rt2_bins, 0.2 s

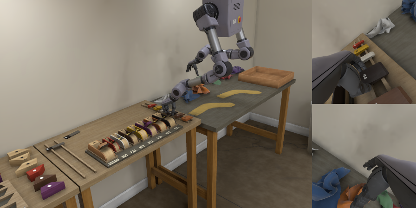R 330 -196 1021, 7 -13 -99, 94 -32 11, 96, tips 15 -12 123, 26 105 124, 5 106 125, -16 106 122, -40 102 103. L 254 311 879, 0 0 -100, -98 22 0, 37, tips 13 -20 124, 23 -72 125, 5 -72 125, -11 -40 60, -27 -38 55. Base. Camera -700 1820 1698, 53 -75 -39, -83 -55 -6

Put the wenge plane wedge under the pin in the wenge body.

0 128 128 128 128 128 128 0 128 128 128 128 128 128 128 128 128 128 128 128 128 128 128 128 128 128 128 128 128 195 128 128 128 128 128 128 128 128 128 128 128 127 128 128 127 128 128 128
